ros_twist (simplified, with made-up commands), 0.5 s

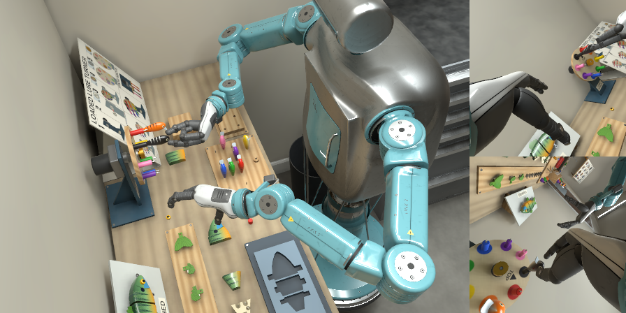R 542 -64 261, 100 -4 0, 4 99 10, 14, tips 15 26 124, 15 67 126, 6 43 66. L 535 186 264, 45 -25 -86, -74 43 -51, 96, tips 15 12 123, 21 -106 124, 4 -106 125. Base. Camera 550 783 1182, -13 -61 -78, -95 29 -8

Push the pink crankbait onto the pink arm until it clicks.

right_twist: {linear: {x: -0.067, y: -0.001, z: 0.000}, angular: {x: -0.41, y: 0.50, z: 0.11}}
right_gripper: {position: 0.017}
right_thumb: {thumb_x: 0.000, thumb_y: 0.000, thumb_z: 0.000}
right_index: {index_x: 0.000, index_y: 0.000, index_z: 0.000}
right_middle: {middle_x: 0.000, middle_y: 0.000, middle_z: 0.007}
left_twist: {linear: {x: 0.000, y: 0.000, z: 0.000}, angular: {x: 0.00, y: 0.00, z: 0.00}}
left_gripper: {position: 0.096}
left_thumb: {thumb_x: 0.000, thumb_y: 0.000, thumb_z: 0.000}
left_index: {index_x: 0.000, index_y: 0.000, index_z: 0.000}
left_middle: {middle_x: 0.000, middle_y: 0.000, middle_z: 0.000}
cmd_vel: {linear: {x: -0.001, y: 0.000}, angular: {z: 0.000}}
